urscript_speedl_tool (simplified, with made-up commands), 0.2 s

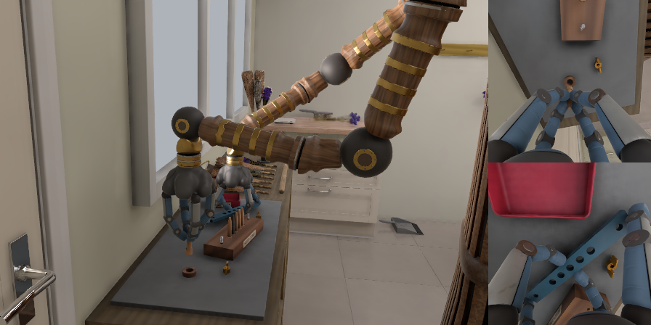R -22 539 1438, 0 100 0, 75 0 -66, 28, tips 0 -23 162, 136 0 166, 0 24 162, -134 0 167. L -128 440 1020, 0 100 1, 92 0 38, 8, tips 0 13 179, 13 0 179, 0 -14 179, -14 0 179. Base. Camera 568, 1 24 97, 100 -3 0

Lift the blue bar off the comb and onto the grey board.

right: speedl(in_tool([-0.001, 0.001, 0.058, 0.00, 0.00, 0.00]), a=5)
right: rq_move(238)
right: set_thumb([0.000, 0.000, 0.000])
right: set_index([0.007, 0.000, -0.005])
right: set_middle([-0.002, 0.007, 0.007])
right: set_ring([0.000, 0.000, 0.000])
left: speedl(in_tool([0.000, 0.000, 0.000, 0.00, 0.00, 0.00]), a=5)
left: rq_move(255)
left: set_thumb([0.000, 0.000, 0.000])
left: set_index([0.000, 0.000, 0.000])
left: set_middle([0.000, 0.000, 0.000])
left: set_ring([0.000, 0.000, 0.000])
set_base([0.000, 0.000, 0.00])
